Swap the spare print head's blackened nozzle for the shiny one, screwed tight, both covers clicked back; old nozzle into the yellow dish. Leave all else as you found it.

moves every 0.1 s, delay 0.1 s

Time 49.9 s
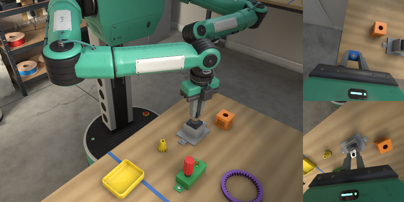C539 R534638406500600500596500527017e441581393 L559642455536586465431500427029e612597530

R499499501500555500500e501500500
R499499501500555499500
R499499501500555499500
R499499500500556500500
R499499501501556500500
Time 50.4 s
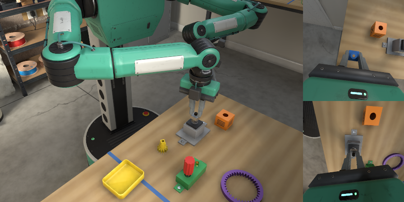C539 R534638406500600500581500442017e441581393 L559642455536586465431500427029e612598530

R500499501501555500500
R500500501500555500500
R499500501500555500500
R499499501500556499500
R499498500500555499500
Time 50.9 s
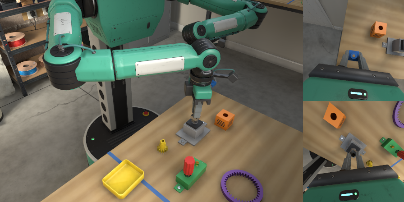C539 R534638406500600500484500401017e442584393 L559642455536586465431500427029e612598530

R499499500500554500500
R499500501500555500500
R500500501500556500500
R500499501500555500500
R499498501500556500500
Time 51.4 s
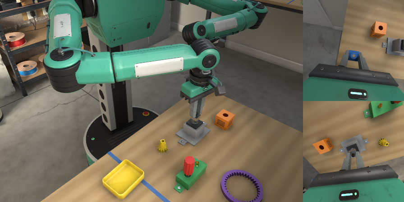C539 R534638406500600500408500460017e442586393 L559642455536586465431500427029e612598530

R499499501500555500500
R499499500500555500500
R499499501500549499500
R499499501500537499500
R499499501500522500500
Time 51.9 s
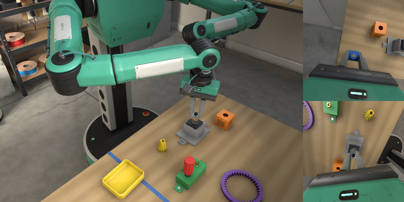C539 R534638406500600500413500550017e442589394 L559642455536586465431500427029e612598530

R500499500500510500500
hold
hold
R499499501
R499499501500500500491
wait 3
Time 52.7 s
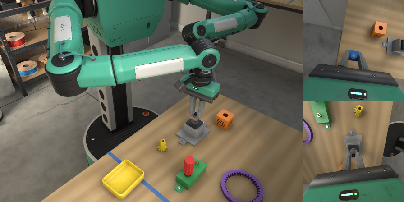C539 R534638406500600500421500562017e442589394 L559642455536586465431500427029e612598530

hold
hold
hold
hold
R499499501500493500497
R499499501500478500500
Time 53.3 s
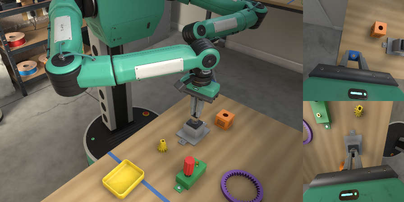C539 R534638406500600500421500561009e442589394 L559642455536586465431500427029e612598530

R499499501500463500500
R499499501500453500500
R499499501500448501500
R499499501499446501500
R499499501499444500500
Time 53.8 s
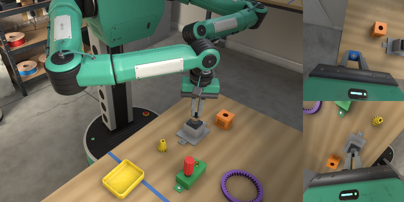C539 R534638406500600500401500490009e442587393 L559642455536586465431500427029e612598530

R498499501500444500500
R498499501500445501500
R498499501499445501500
R498499501500445500500e502494500
R498499501500445500500
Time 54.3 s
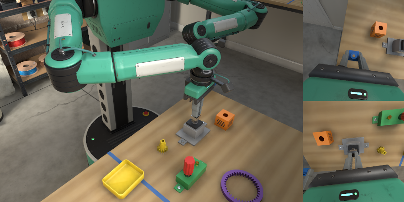C539 R535638406500600500455500411009e442584393 L559642455536586465431500427029e612597530

R498499500500445500500
R497499500499445501500
R497499500499445501500
R497499500499445500500
R498499499500445500500
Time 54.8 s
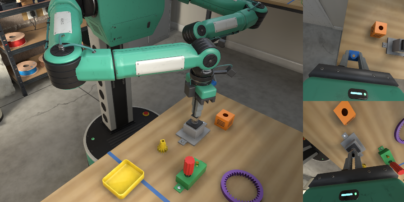C539 R535638406500600500551500414009e442582393 L559642455536586465431500427029e612597530

R498499499499446501500
R498499499499445501500
R498499499499445500500
R498499499499445500500
R498499499499445501500
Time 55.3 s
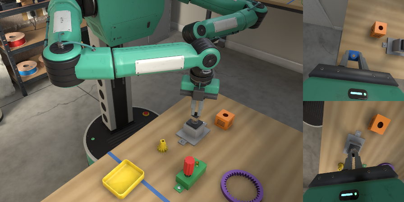C539 R534638407501600500600499496009e441581393 L559642455536586465431500427029e612597530

R498499499499445501500
R499499499499445500500
R499499499499444500500
R499499499499444500500
R499499499499451500500e502494500
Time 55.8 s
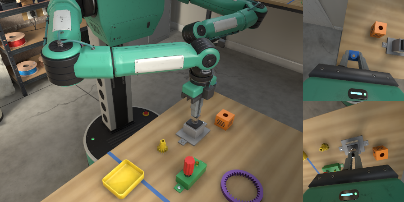C539 R534638406500600501557500582009e442580393 L559642455536586465431500427029e612597530

R499499499499464500500
R500499499499478500500
R500499499499490500500
R500499500499497500508
hold
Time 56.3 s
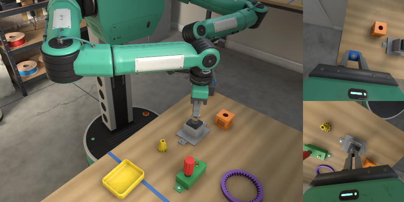C539 R534638406500600500513500599010e442578393 L559642455536586465431500427029e612597530

R499499500
hold
R499499501500508500500
R499499501500522500500
R499499501500536500500
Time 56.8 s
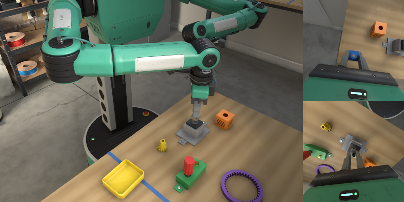C539 R534638406500600500521500598017e442578393 L559642455536586465431500427029e612597530

R499499501500547499500
R500499501500553499500
R500499500501555499500
R499499500501555500500
R499499501500555500500
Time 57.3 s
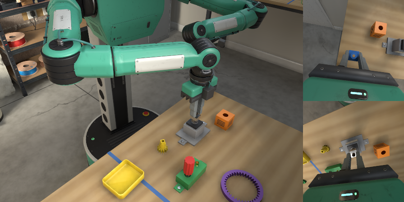C539 R534638406500600500589500545017e442580393 L559642455536586465431500427029e612597530

R499499501500555500500
R499499501500556499500
R499499500500556499500
R499499501500555500500
R499499501501554500500
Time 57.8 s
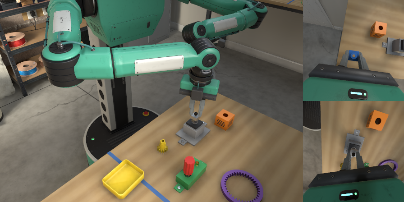C539 R534638406500600500586500449017e442581393 L559642455536586465431500427029e612597530

R500499501500555500500
R500499500500555500500
R500499501500556499500
R499499501500555499500
R498499501500555500500
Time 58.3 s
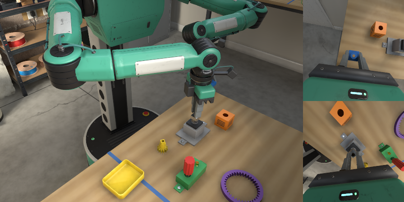C539 R534638406500600500504500400017e442584393 L559642455536586465431500427029e612597530

R499500501500555500500e503503501
R500500501500555500500
R500499501500555499500
R499499501500555499500
R499499500500555500500
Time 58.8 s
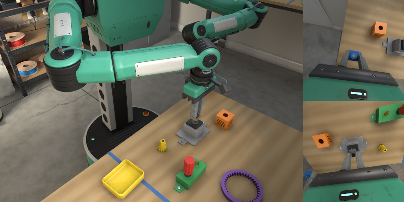C539 R534638406500600500418500442017e442586393 L559642455536586465431500427029e612597530

R499499500501556500500
R499499501500556500500
R499499501500555500500
R499499501500549500500
R499499501500537500500
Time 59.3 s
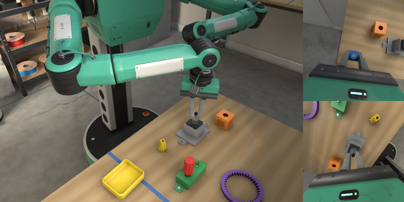C539 R534638406500600500407500537017e442588394 L559642455536586465431500427029e612597530

R499499501500523500500
hold
hold
hold
R500499501500500500491
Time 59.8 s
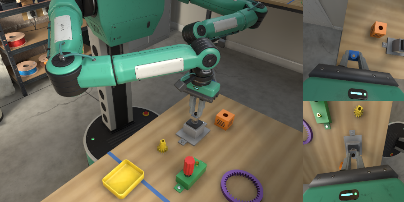C539 R534638406500600500421500561017e442589394 L559642455536586465431500427029e612597530

hold
R499499501
hold
R499499501500493499497e500495499
R499499501500478500500
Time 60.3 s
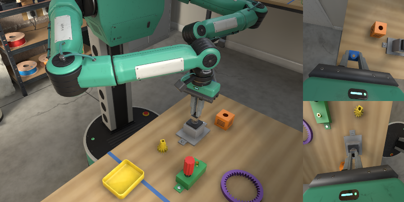C539 R534638406500600500419500559009e442588394 L559642455536586465431500427029e612597530

R499499501500463500500
R499499501500451500500
R499499501500446500500
R499499501499444500500
R499499501499443500500
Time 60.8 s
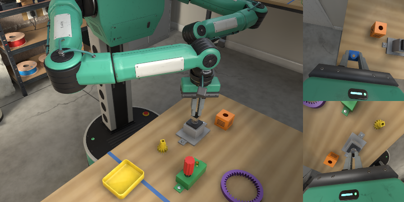C539 R534638406500600500402500478009e442586393 L559642455536586465431500427029e612597530

R498499501500443500500
R498499501500443500500
R498499501499444500500
R498499501499443501500
R498499501499443501500
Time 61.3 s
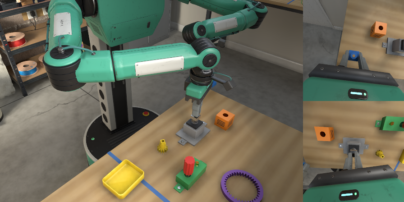C539 R535638406500600500469500405009e442584393 L559642455536586465431500427029e612597530

R498499500500444501500
R497499500500444500500
R497499500499443500500
R497499500499443501500
R498499499499443501500
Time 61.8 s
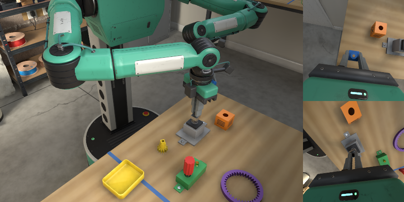C539 R535638406501600500557500418009e441582393 L559642455536586465431500427029e612597530

R498499499499443501500
R498499499499444500500
R498499499499444501500
R498499499499444501500
R498499499499443501500
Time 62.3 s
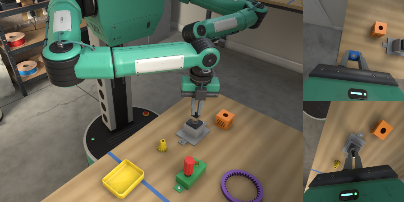C539 R534638407500600500600500505009e442581393 L559642455536586465431500427029e612597530

R499499499499443500500
R499499499499443500500e502494500
R499499499499449500500
R499499499499462500500
R499498499499477500500
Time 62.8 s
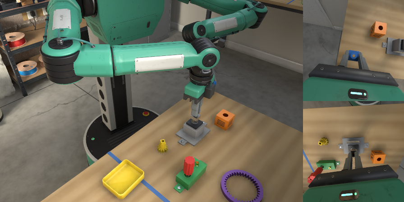C539 R534638406500600500548500588009e442578393 L559642455536586465431500427029e612597530

R499497500
R499496500500498500500
R499496500500500500500
hold
hold
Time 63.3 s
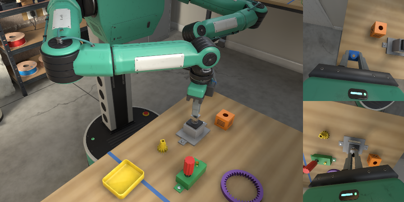C539 R534637406500600500540500592009e442578393 L559642455536586465431500427029e612597530

R500498500
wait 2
R499486500
R497473499499501500500
R487466491497505499500
R475470483494509497500
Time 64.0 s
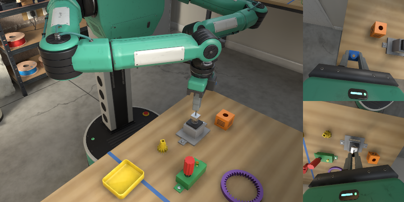C539 R533628405500600499543501590009e440573392 L559642455536586465431500427029e612597530

R463482473492513495500
R457495468490515494500
R454501465490516494500
R454502465490516493500
R454502466491516492500
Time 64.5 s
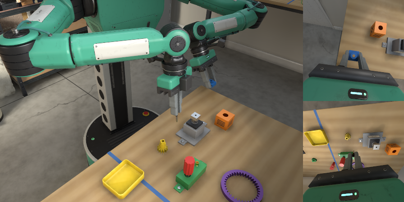C539 R512624387509598481565509575009e414572390 L559642455536586465431500427029e612597530

R454502466491516492500
R455502466491516491500
R455502466491516490500
R455505466491515490500
R457510468492514490500e455504517
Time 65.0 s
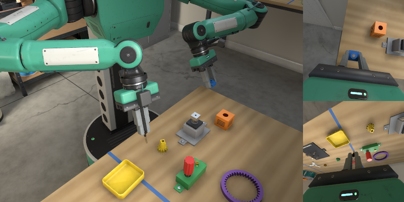C539 R488626369517591462585506552009e385575396 L558642455536586465431500427029e612597530

R465522474494511492500e465507515
R475532481495508494500
R487533490497504497500
R495525497499502498500
R499515501
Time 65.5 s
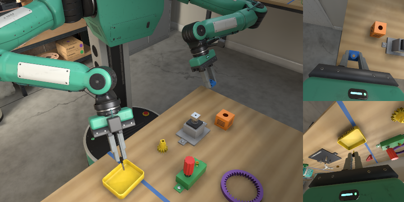C539 R477640360520586454591500541009e374580401 L558642455537586465431500427029e612597530

R500507501
hold
hold
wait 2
R501499502
hold
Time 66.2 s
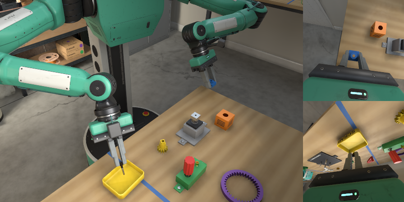C539 R477643360521586454592500540009e374580401 L558642455537586465431500427029e612597530

R501499502
hold
hold
hold
R500508500
R500516499
